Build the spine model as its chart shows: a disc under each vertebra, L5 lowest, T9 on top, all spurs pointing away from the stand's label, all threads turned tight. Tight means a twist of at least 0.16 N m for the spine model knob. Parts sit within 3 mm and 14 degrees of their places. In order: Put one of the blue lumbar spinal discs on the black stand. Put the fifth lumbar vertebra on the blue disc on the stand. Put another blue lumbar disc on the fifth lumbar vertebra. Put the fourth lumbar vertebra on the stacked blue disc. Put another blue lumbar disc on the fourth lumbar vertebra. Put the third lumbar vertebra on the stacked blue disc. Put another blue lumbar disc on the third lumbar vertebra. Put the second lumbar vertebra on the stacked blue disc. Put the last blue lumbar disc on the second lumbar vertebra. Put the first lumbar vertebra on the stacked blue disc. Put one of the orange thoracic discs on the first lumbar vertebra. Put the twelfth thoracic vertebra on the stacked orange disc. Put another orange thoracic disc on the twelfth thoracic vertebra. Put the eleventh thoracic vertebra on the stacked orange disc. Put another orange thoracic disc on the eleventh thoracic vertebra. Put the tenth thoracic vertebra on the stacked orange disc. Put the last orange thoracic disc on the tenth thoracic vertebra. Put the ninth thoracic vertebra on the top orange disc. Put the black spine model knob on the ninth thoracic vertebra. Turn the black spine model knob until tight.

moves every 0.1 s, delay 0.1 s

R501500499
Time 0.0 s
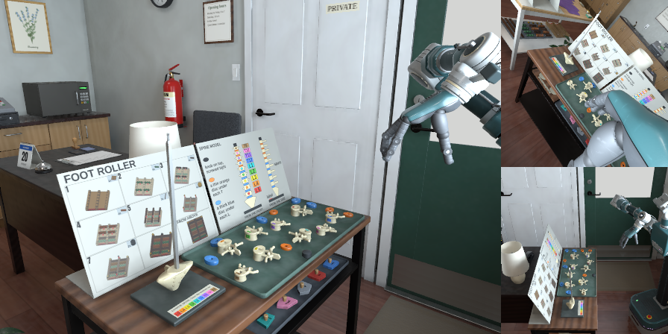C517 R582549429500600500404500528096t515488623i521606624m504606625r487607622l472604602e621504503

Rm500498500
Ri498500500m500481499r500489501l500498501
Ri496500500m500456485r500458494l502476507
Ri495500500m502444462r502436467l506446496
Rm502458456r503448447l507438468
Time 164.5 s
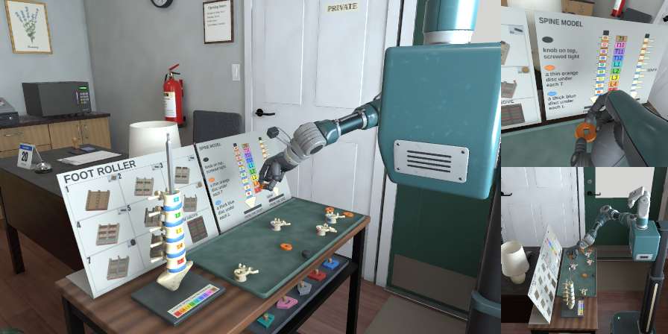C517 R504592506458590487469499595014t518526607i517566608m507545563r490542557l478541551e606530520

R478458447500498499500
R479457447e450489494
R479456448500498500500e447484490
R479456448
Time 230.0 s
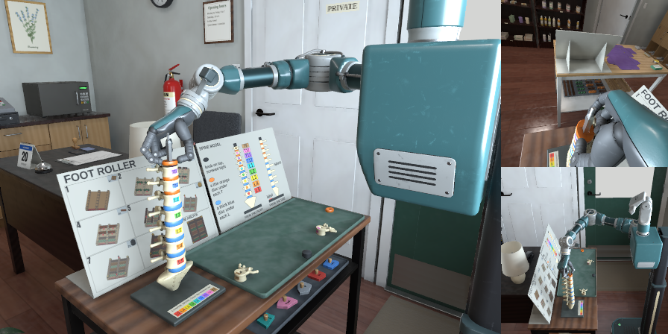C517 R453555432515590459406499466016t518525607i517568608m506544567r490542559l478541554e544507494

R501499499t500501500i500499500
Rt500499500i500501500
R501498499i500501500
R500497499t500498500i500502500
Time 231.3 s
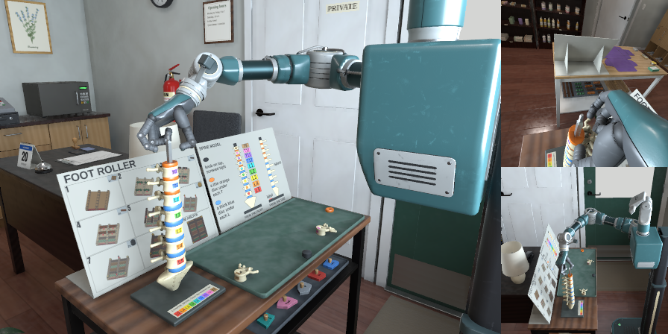C517 R453549435515590459406499466028t516517607i516576608m506544574r490540564l478540557e544505494

Rt500499503i499504505r500500501
Rt501491512i498513513l501499502
Rt501481516i499523515
Rt497475512i500524509r500500501
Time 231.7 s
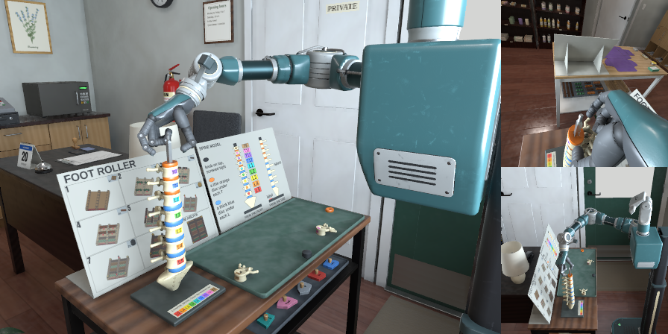C517 R452549435515590459406499466037t517512615i514585618m506544574r490540565l478540559e544505494

Rt499481505i501515503
Rt500489501i501506500
Rt500496500r500501500
Rt499498500
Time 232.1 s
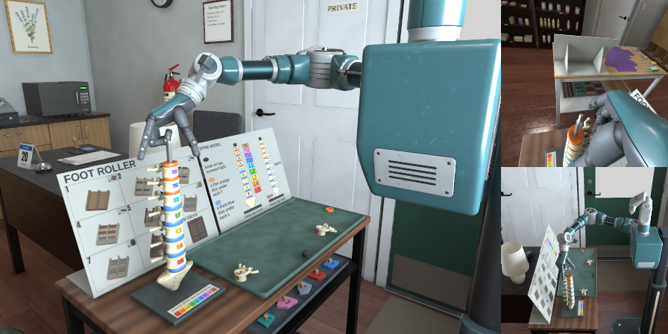C517 R452549435515590459406499466071t516489623i515606624m506544574r490540566l479539559e544505494

R500499499t499506501i500497501
R498496505t500512501i500492502
R495493514t500514501i500489501
R493490528500502500500i500488501
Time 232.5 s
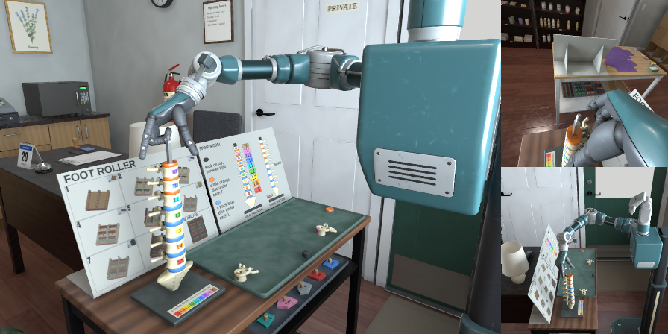C517 R452548436515590459406499466062t515495624i515600625m506544574r490540566l479540559e544505494

R495491539500505500500t500505499i500489500
R508503547500511500500t500503498i500488500e525500515
R523517549500516500500t500508500i500489500e541500522
R535527548501520500500t500511500i500489500
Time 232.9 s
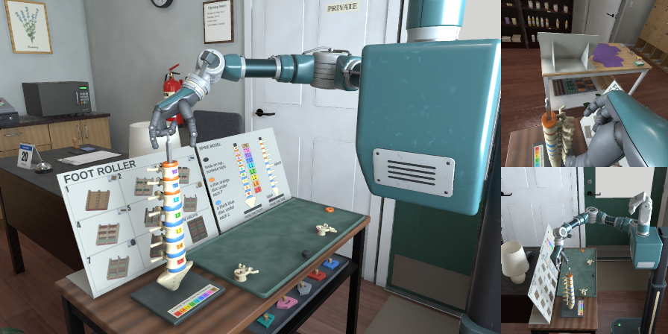C517 R455549456509590457402500479042t515506624i515583626m506544574r490540566l479540559e555505500

R539530546501521500500t500511500i500495500
R539532544500522500500t500508500i500496500
R539533544500522499500t500501500i500495500e553504512
R539534543500522499500i500498500
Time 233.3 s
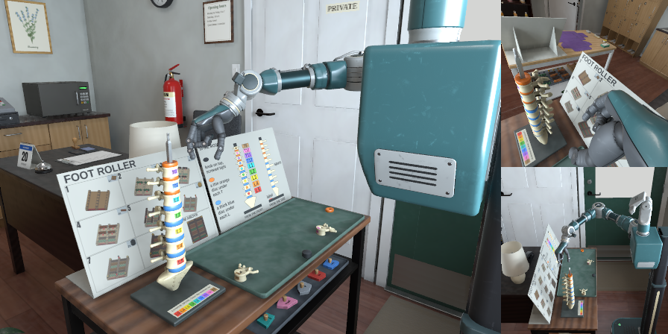C517 R469560472497590456400499506029t515517625i515577626m506544574r490540566l479540559e573507505

R539533543500522500500t500500499i500499500
R541534542500522500500t500502500
R544534540500522499500
R546535534501522499500
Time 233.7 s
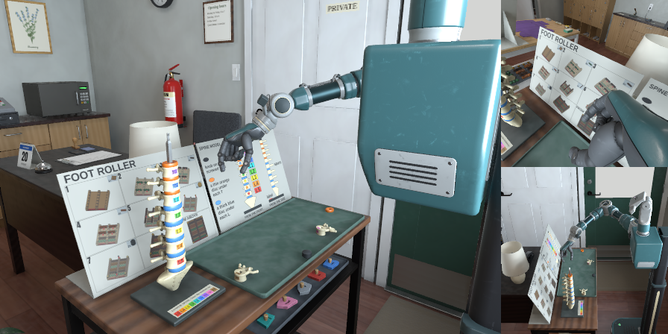C517 R486574490484590459407500536028t515517624i515575626m506544574r490540566l479540559e594509507

R549536529501522500500
R551537523500522500500
R554538518500522500500
R555537515500522499500
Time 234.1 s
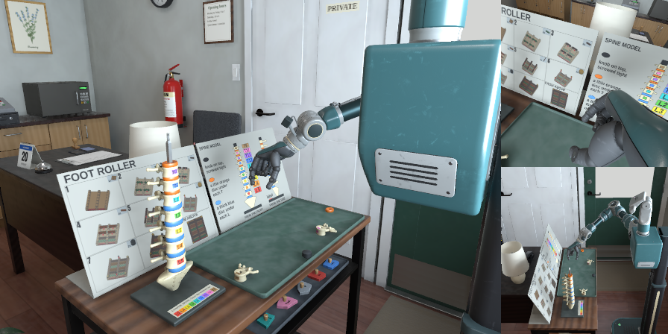C517 R506589501472590466423500563027t515517625i515575626m506544574r490540566l479540559e614515503

R557535513501522499500
R559533512501522500500
R560530512500522500500
R561527511500522500500
